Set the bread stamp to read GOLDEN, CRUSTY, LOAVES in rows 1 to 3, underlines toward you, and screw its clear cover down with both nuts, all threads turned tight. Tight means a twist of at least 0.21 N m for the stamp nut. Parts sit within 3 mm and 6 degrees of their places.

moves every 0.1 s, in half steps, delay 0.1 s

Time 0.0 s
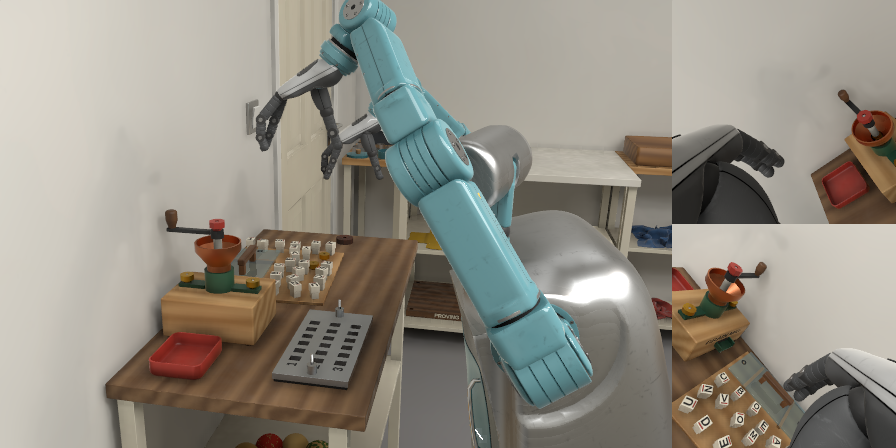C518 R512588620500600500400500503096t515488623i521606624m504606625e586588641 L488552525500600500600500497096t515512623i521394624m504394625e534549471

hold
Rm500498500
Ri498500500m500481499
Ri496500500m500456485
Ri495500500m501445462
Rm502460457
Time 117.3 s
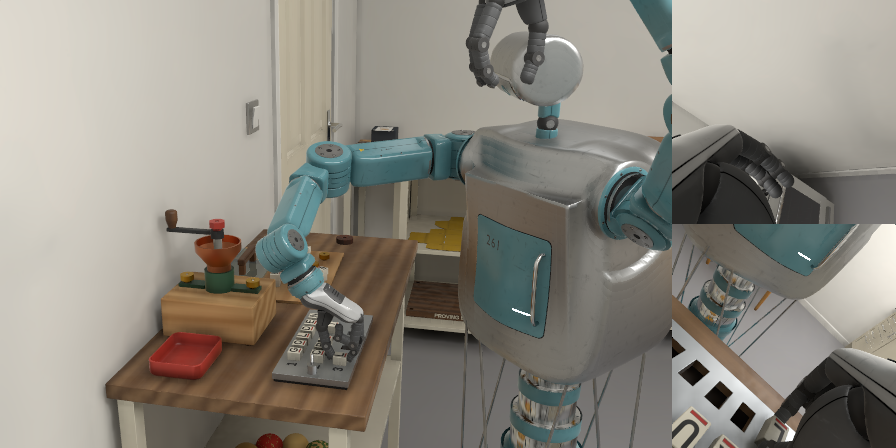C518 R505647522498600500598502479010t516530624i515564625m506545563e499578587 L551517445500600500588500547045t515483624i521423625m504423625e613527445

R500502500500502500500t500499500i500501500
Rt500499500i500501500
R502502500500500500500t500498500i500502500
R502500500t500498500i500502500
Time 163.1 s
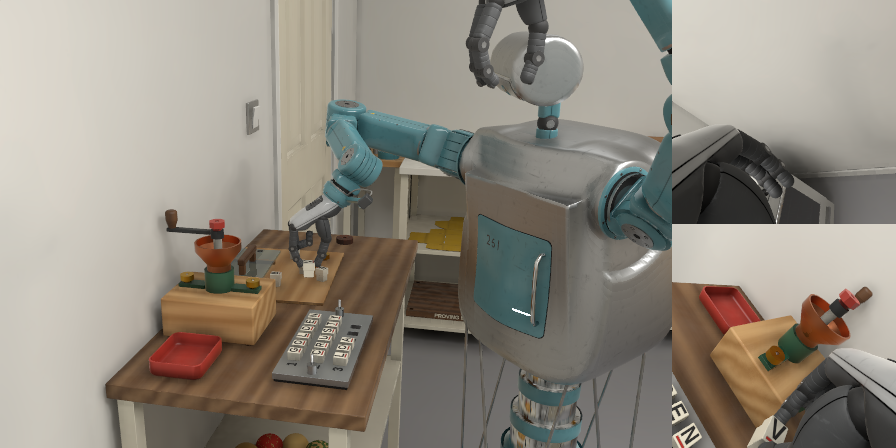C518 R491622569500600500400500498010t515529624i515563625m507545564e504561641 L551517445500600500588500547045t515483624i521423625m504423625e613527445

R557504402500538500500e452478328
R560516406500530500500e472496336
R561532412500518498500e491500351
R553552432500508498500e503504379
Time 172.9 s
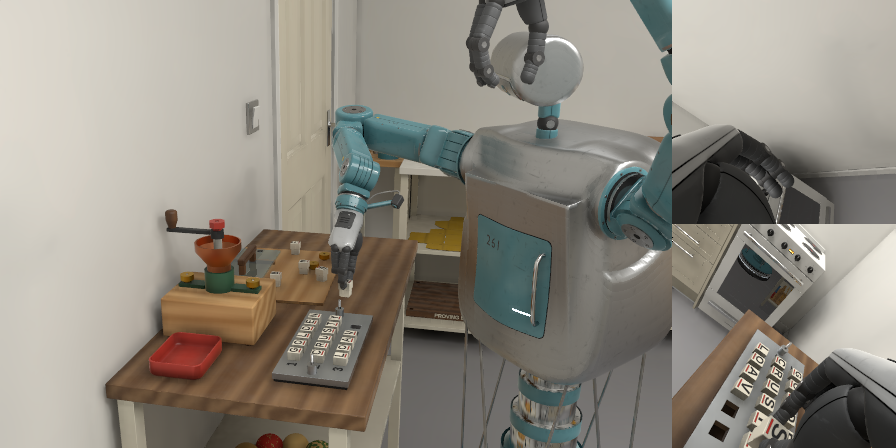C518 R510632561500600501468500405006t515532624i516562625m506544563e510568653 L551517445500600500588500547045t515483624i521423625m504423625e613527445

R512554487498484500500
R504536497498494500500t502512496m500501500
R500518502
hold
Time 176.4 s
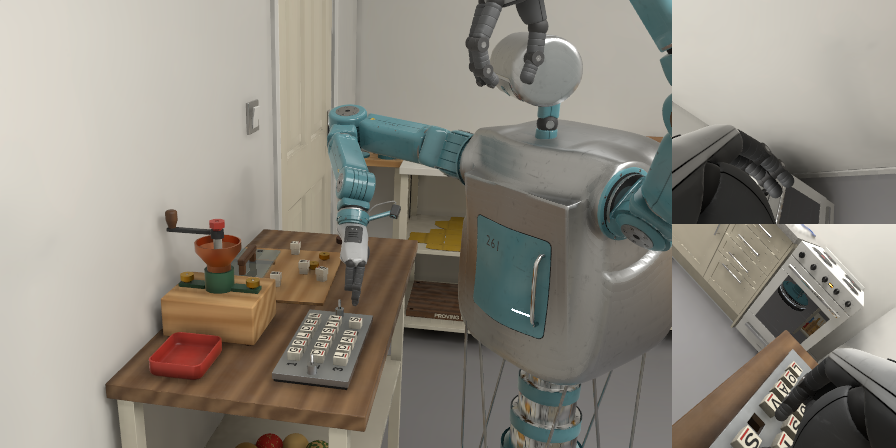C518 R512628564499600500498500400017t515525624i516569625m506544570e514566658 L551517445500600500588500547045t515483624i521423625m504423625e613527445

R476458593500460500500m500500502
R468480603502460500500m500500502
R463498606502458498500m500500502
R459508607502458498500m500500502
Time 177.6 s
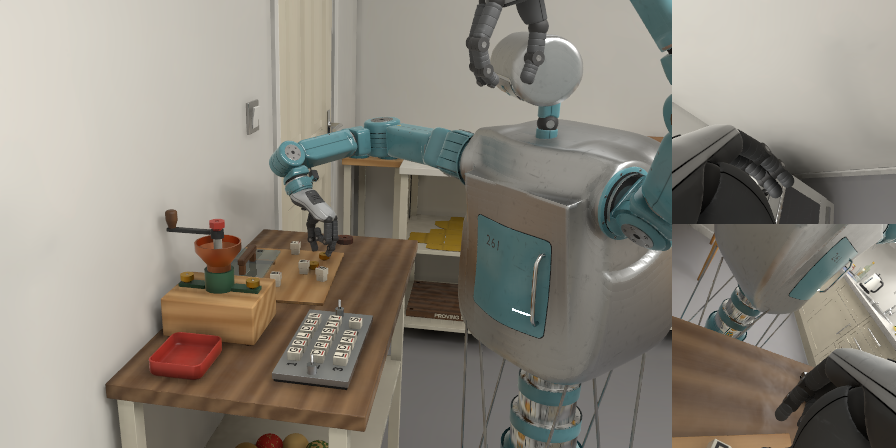C518 R495634622500600498573499432017t515525624i516569625m506544574e532577674 L551517446500600500588500547045t515483624i521423625m504423625e613527445

R501528514504476499500
hold
hold
hold
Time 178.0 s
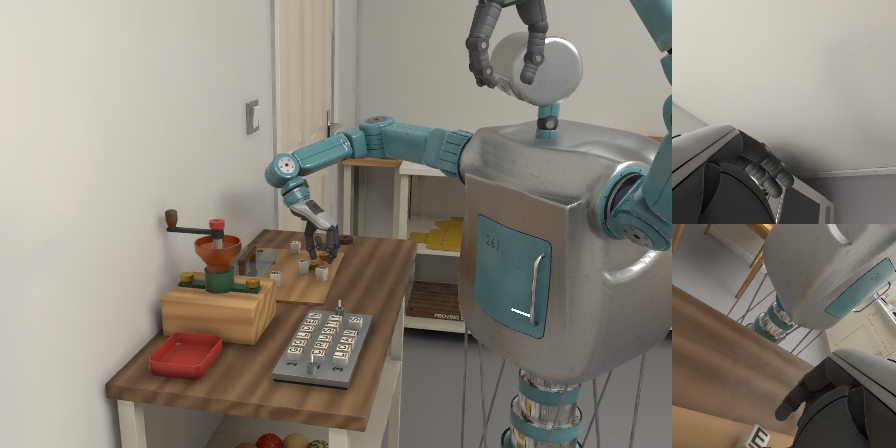C518 R495639625500600500582500443017t515525624i516569625m506544574e529576672 L551517445500600500588500547045t515483624i521423625m504423625e613527445

hold
R500512500
R502526502
R502530502
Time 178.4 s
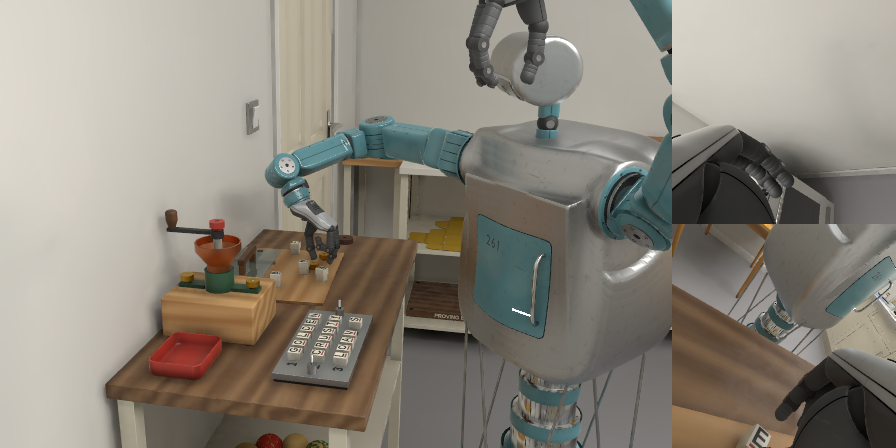C518 R495641625500600500582500443017t515525624i516569625m506544574e529576672 L551517445500600500588500547045t515483624i521423625m504423625e613527445

R500528500t500502500i499498500
R500520500t500504500i499496500
R500512500i500496500
Rt500503500i500495500
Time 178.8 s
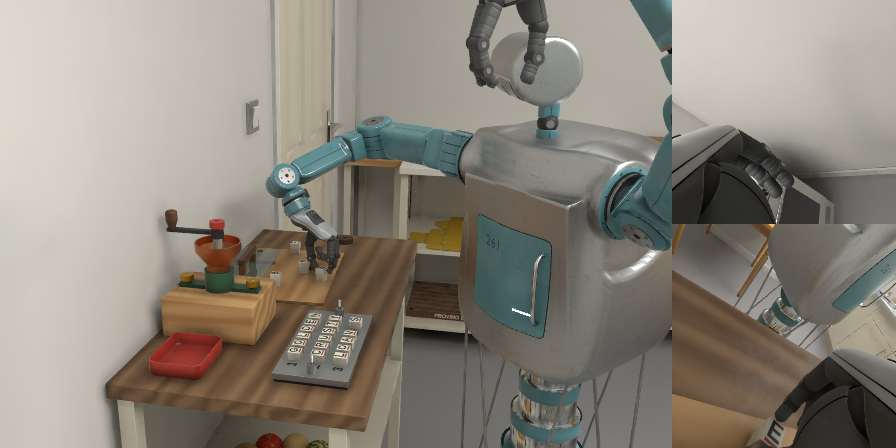C518 R495646625500600500582500443013t515528624i515566625m506544574e528576671 L551517445500600500588500547045t515483624i521423625m504423625e613527445

Rt500503500i500495500
Rt500499500i500499500
Rt500504499i501495498m500500499
Rt501509498i502491497m500500497
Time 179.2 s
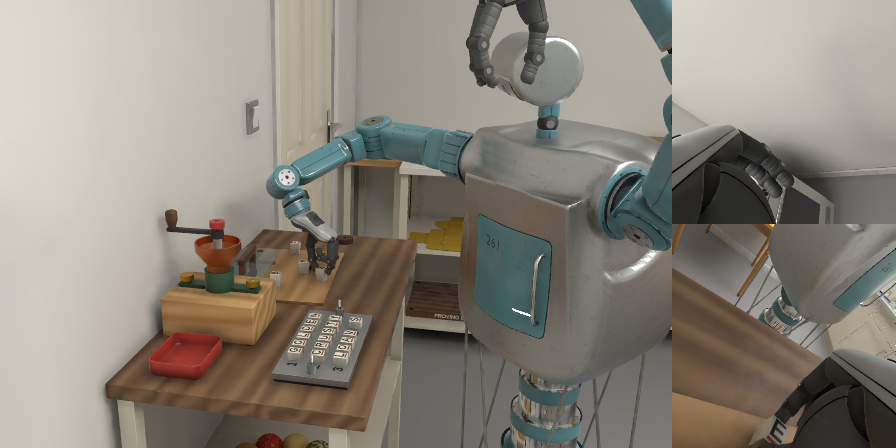C518 R495646625500600500582500443012t515527624i515564626m506544574e528576671 L551517445500600500588500547045t515483624i521423625m504423625e613527445

R500490500t501513497i502488497
R500468500i501490497m500500497
R500450500500504500500t501513497i501488497m500500497
R498442498500516500500m500500497
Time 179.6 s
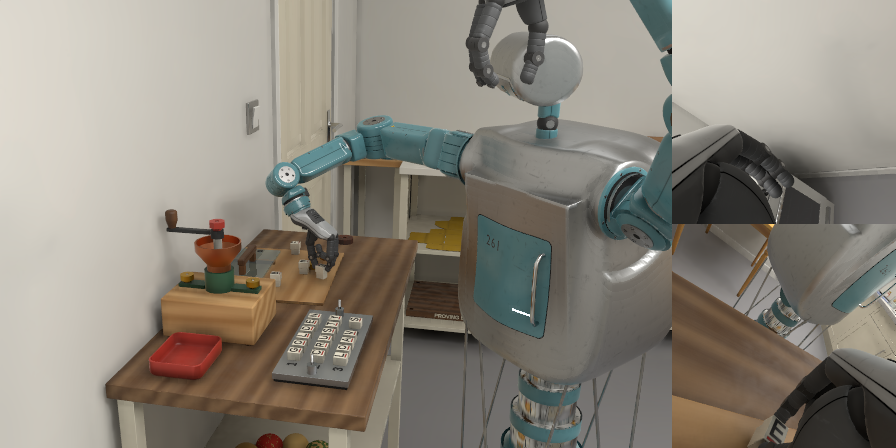C518 R495640625500600500582500442010t515529624i515563625m506544570e530576672 L551517445500600500588500547045t515483624i521423625m504423625e613527445

R492444491500526500500m500500497
R485450485500534500500i502488496m500500497
R479458476500538500500
R475464468500540498500m500500497
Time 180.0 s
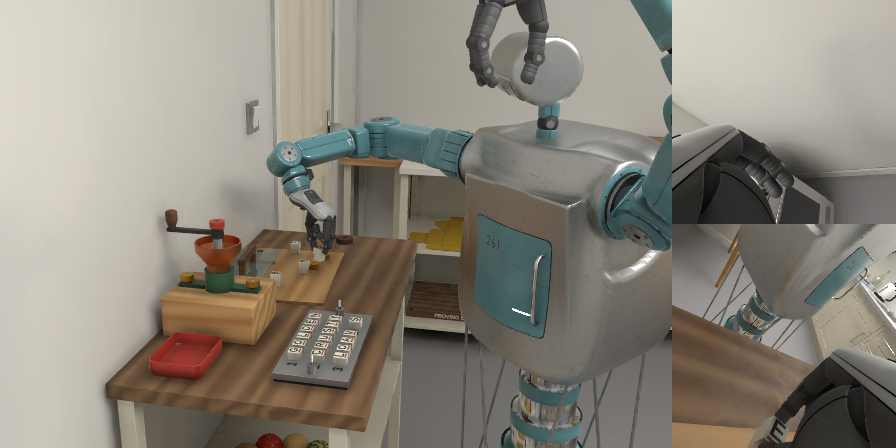C518 R492630622499600500569500427010t515529624i515563625m506544567e532576674 L551517445500600500588500547045t515483624i521423625m504423625e613527445

R472470463500540500500
R471476459500540500500m500500497
R473480457498540500500
R476484454498540500500
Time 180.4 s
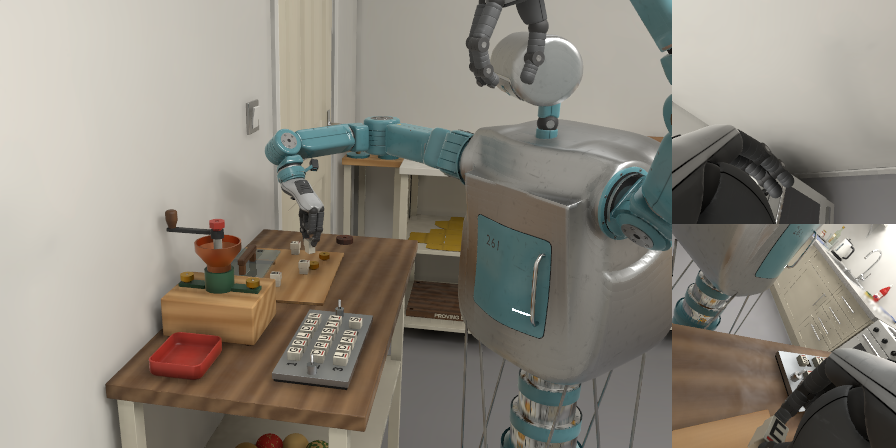C518 R486624613500600500541500409010t515529624i515563625m507544563e531575673 L551517445500600500588500547045t515483624i521423625m504423625e613527445

R478488453500540500500
R480490451500540500500
R483490448498540500500
R487492448498540500500
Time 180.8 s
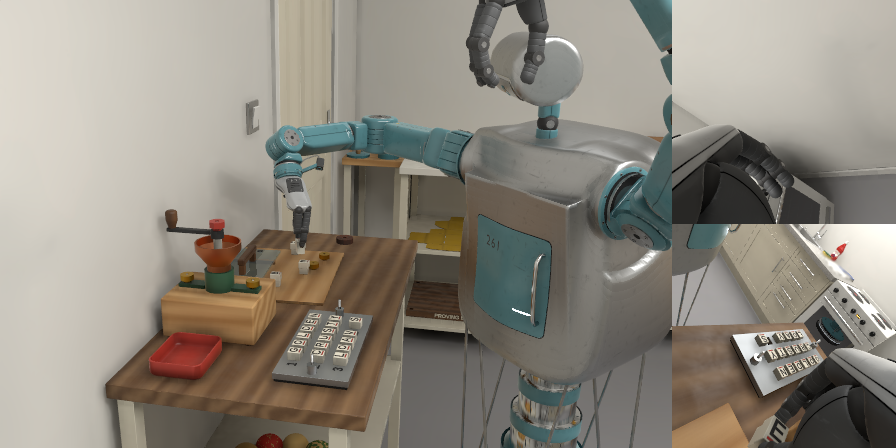C518 R482622604500600500517500401010t515529624i515563625m507544563e529574672 L551517445500600500588500547045t515483624i521423625m504423625e613527445

R489494447500540500500
R493494446500540500500
R497496446498540500500
R501498447498540500500
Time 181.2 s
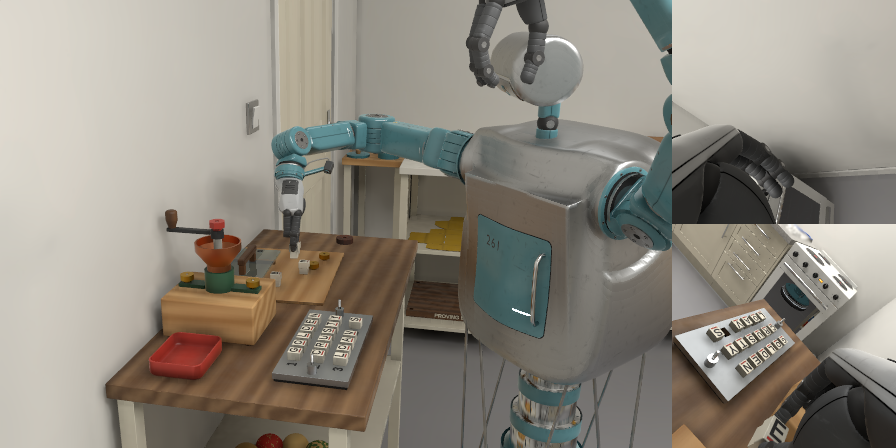C518 R480620593500600500488500401010t515529624i515563625m507544563e527573670 L551517445500600500588500547045t515483624i521423625m504423625e613527445

R506498448500540500500e485486489 Le500500500
R509500447500540500500
R513500446500540500500
R518504447500540500500
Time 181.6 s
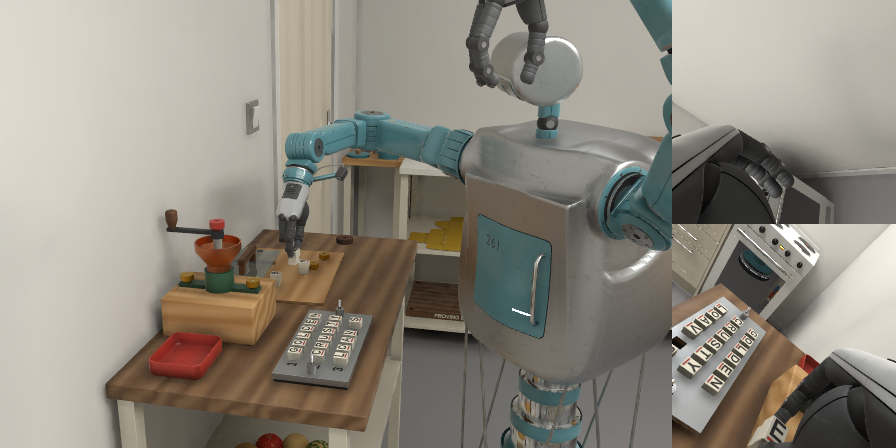C518 R481620582500600500460500408010t515529624i515563625m507544563e522570667 L551517445500600500588500547045t515483624i521423625m504423625e613527445

R520502449498540500500
R522502450498542500500
R527504454500542500500
R531508455500540500500e459476451
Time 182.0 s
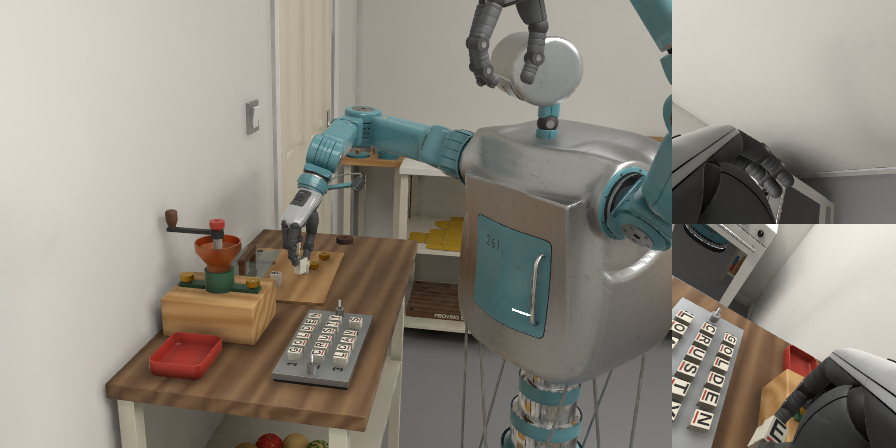C518 R486621571500600500435500424010t515529624i515563625m507544563e515567660 L551517446500600500588500547045t515483624i521423625m504423625e613527445

R532510457498540500500e458474445
R535510460498540500500e458474433
R537510462500542498500
R539512463500542498500
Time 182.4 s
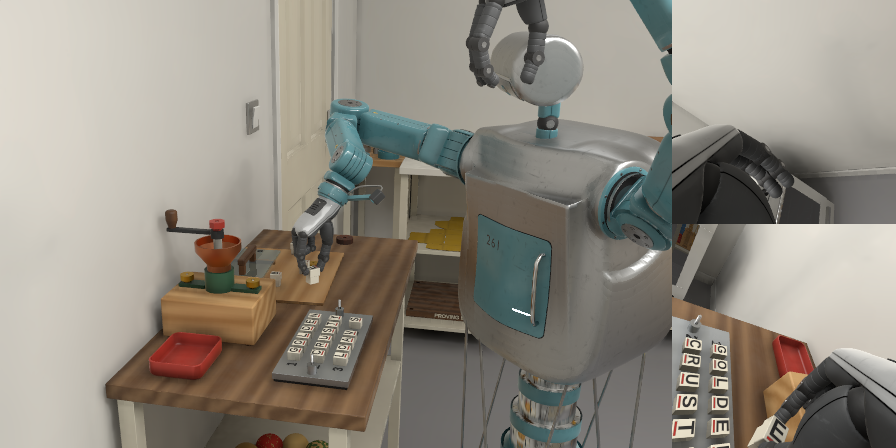C518 R494623561500600500414500449010t515529624i515563625m507544563e506561646 L551517445500600500588500547045t515483624i521423625m504423625e613527446

R540516467500540500500
R543518471500540500500
R543522473500540500500
R542526475500540500500
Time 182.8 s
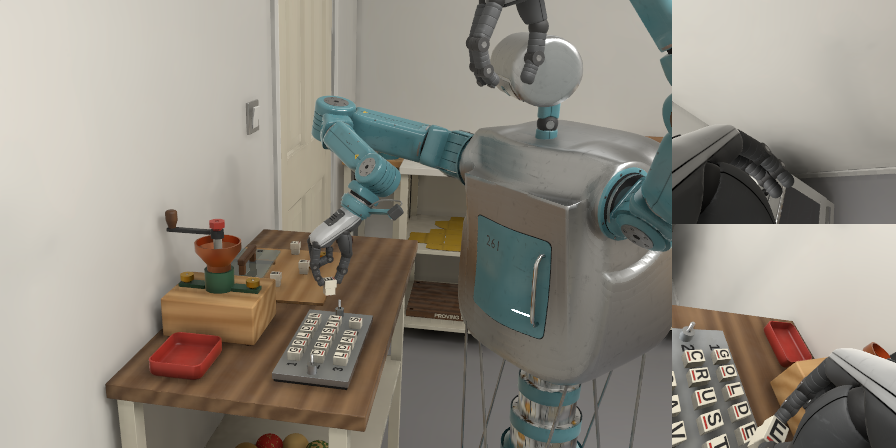C518 R503627555499600500403500476010t515529624i515563625m507544563e499560625 L551517445500600500588500547045t515483624i521423625m504423625e613527446

R537532480500540498500e484512405
R534536485500540498500e491518410
R527538490500542500500
R517538494500542500500
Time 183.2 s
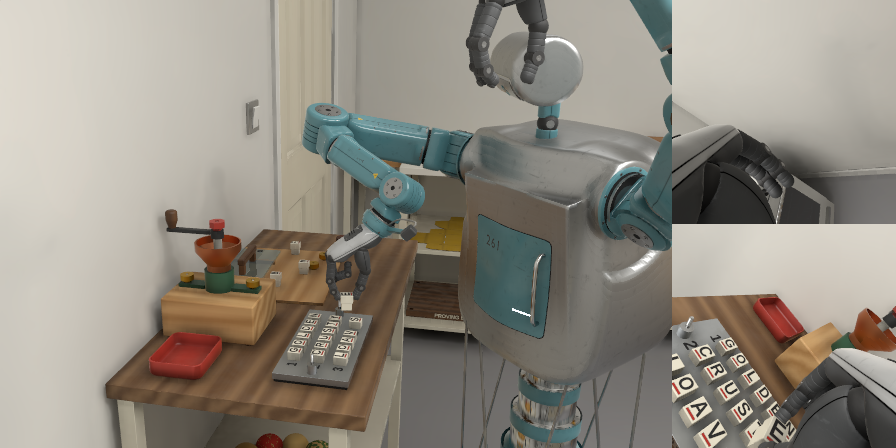C518 R509633551500600500400500501010t515529624i515563625m507544563e496564607 L551517446500600500588500547045t515483624i521423625m504423625e613527445

R509538496500532500500
R504540499500518500500
R500532500
R500516500
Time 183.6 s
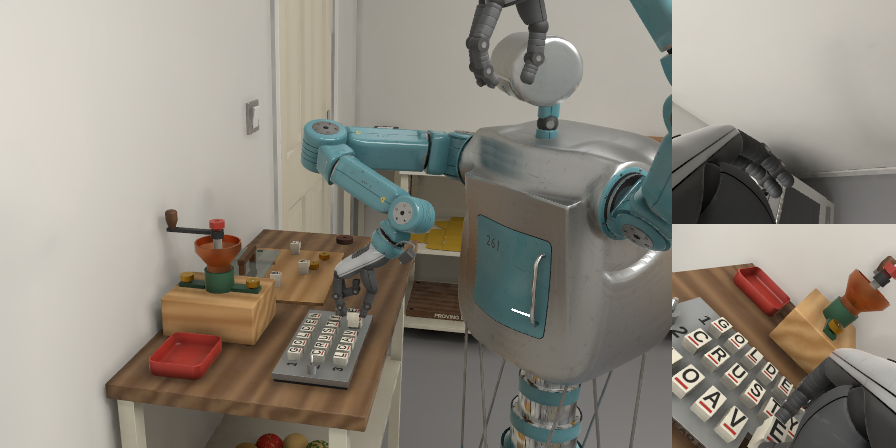C518 R511642551500600500402500521010t515529624i515563625m507544563e496571600 L551517445500600500588500547045t515483624i521423625m504423625e613527445

hold
R500500500
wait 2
R498502500
R498506498498502498500
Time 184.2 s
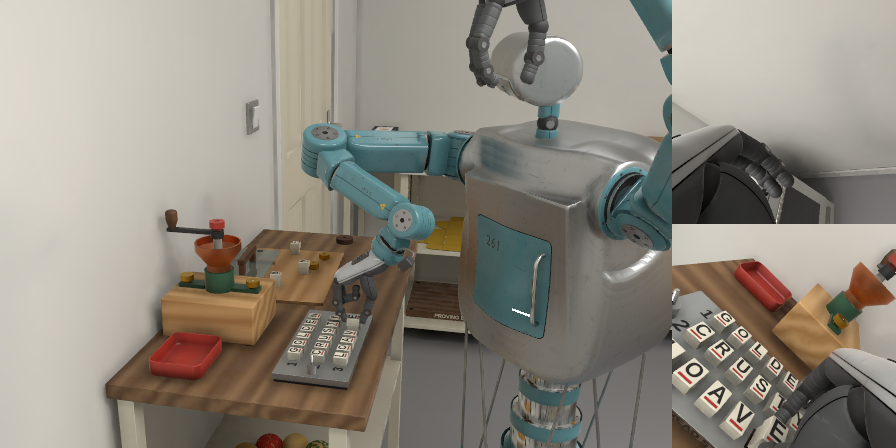C518 R511642551500600500402500521010t515529624i515563625m507544563e496571600 L551517445500600500588500547045t515483624i521423625m504423625e613527445

R498512498
R500514500
R500510500
hold
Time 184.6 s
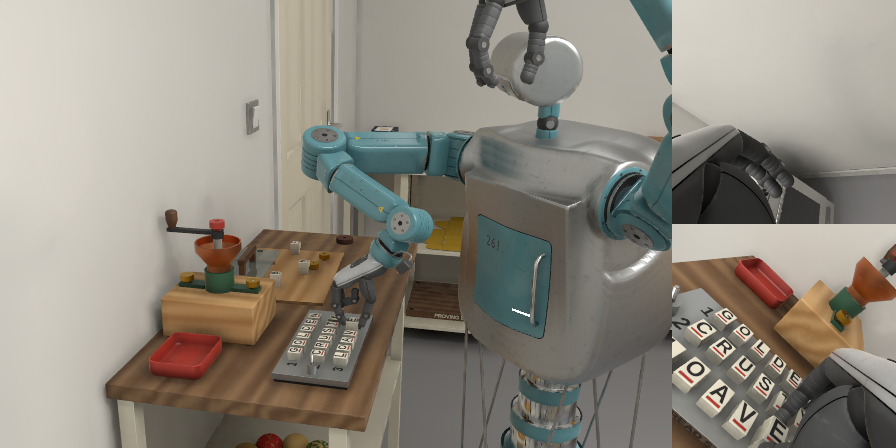C518 R511645551501600499402501522010t515529624i515563625m507544563e496573601 L551517445500600500588500547045t515483624i521423625m504423625e613527445

hold
hold
R500508500
R500514500
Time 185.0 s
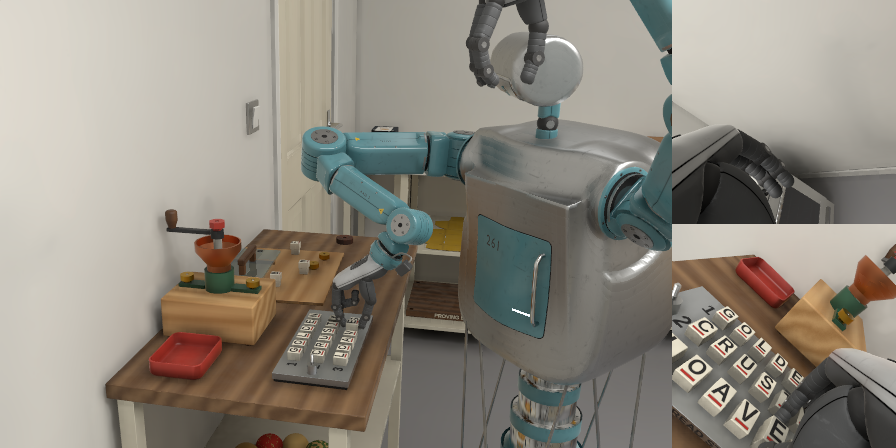C518 R511645551501600499402501521010t515529624i515563625m507544563e496573601 L551517445500600500588500547045t515483624i521423625m504423625e613527445

R500514500
R500508500t500510497i501492498m500501500
R500504500t500503499i500497499m500501500
Rt500499500i500501500m500499500
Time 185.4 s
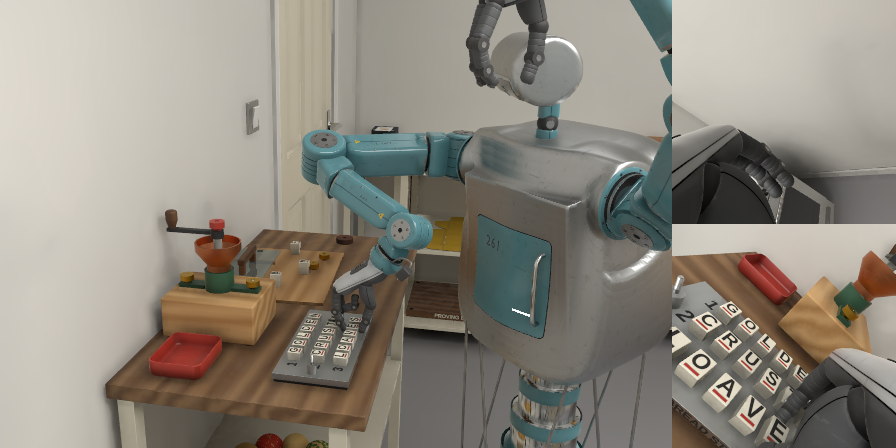C518 R511647551500600499402501521011t515528624i515564625m507545563e496574600 L551517445500600500588500547045t515483624i521423625m504423625e613527445

Rt500499500i500501500m500499500
Rt500498500i500502500
R502500500t500498500i500502500
R502498500t500496500i500504500
R500492500t500498500
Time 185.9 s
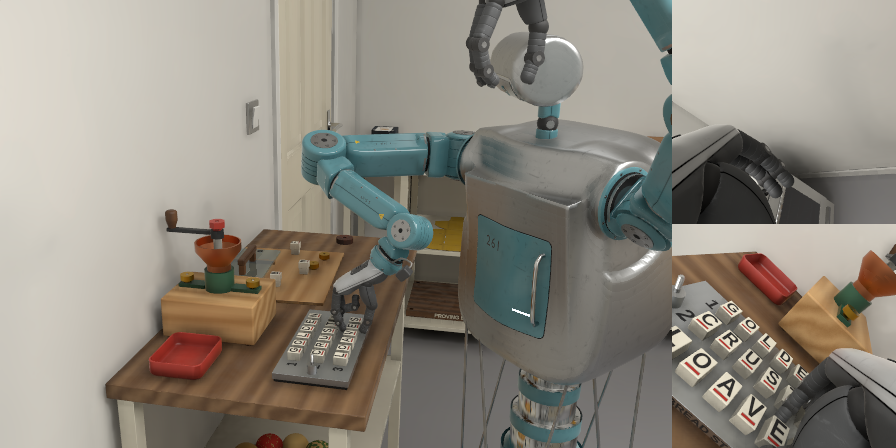C518 R511647550501600499402501521016t515525624i515567625m507544563e496575600 L551517445500600500588500547045t515483624i521423625m504423625e613527445

R500484500t501500500i500501500e500484500
R500472500e500476502
R495462503t500501500m500500504e500474512
R477450515500498500500m500500506e501464536
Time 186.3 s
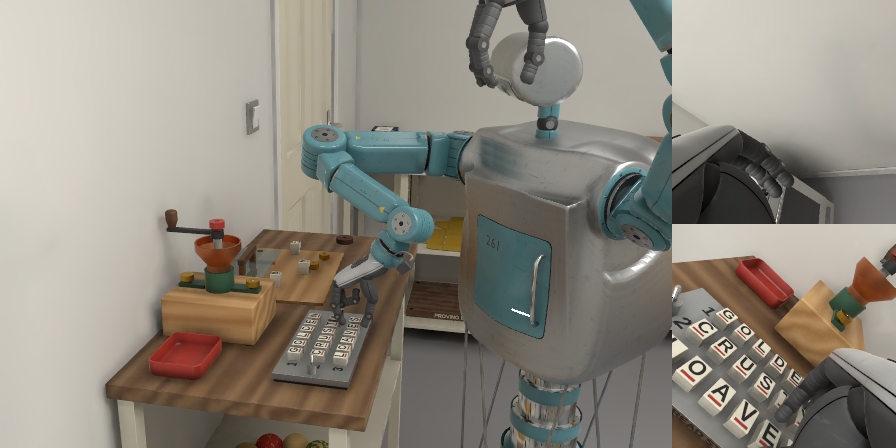C518 R511642551500600499402501522016t515525624i515567625m507544564e496570601 L551517445500600500588500547045t515483624i521423625m504423625e613527446

R464448522m500500508
R471464518m500500502
Rm500500502
Rm500500502
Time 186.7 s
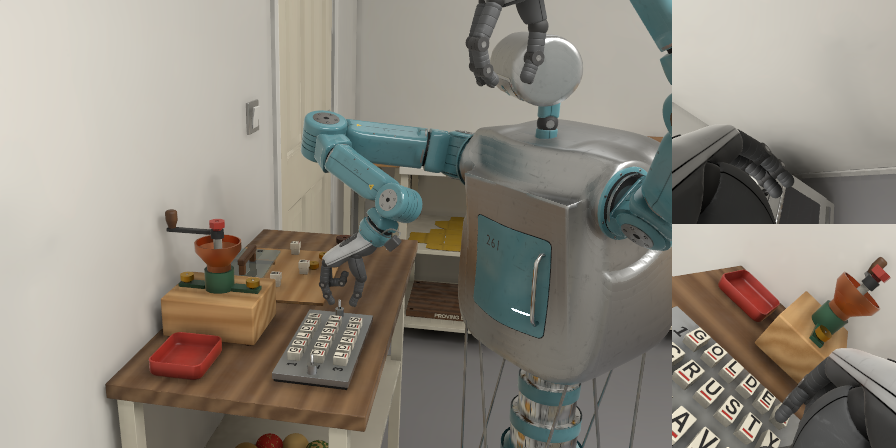C518 R505634554501600499402501520015t515525624i515567625m507543570e496565610 L551517445500600500588500547045t515483624i521423625m504423625e613527445

hold
Rm500500502
Rt500499501i500502501m499500502
Rt500491502i500511502m499499511
Rt500478502i503522502m498511534
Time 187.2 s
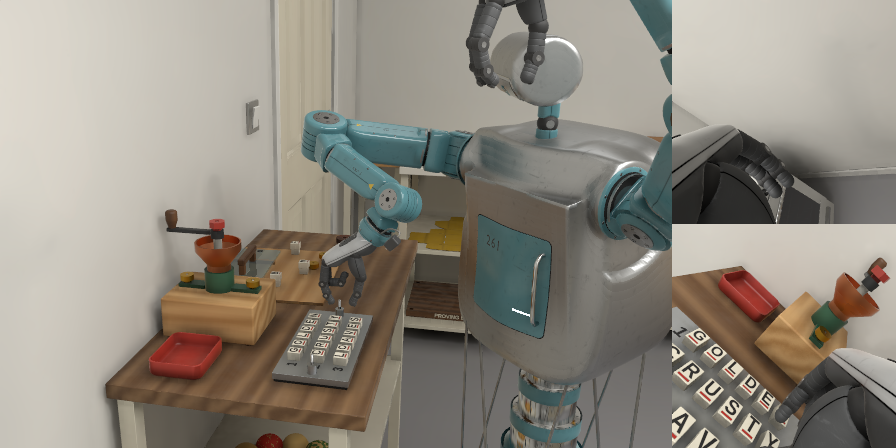C518 R506635554501600499402501521020t515523625i515572626m506542575e496565609 L551517445500600500588500547045t515483624i521423625m504423625e613527445

Rt500470499i506530499m499540548
Rt500473497i506523498m500560538
Rt500483497i506515497m502551517
Rt500492498m502524501
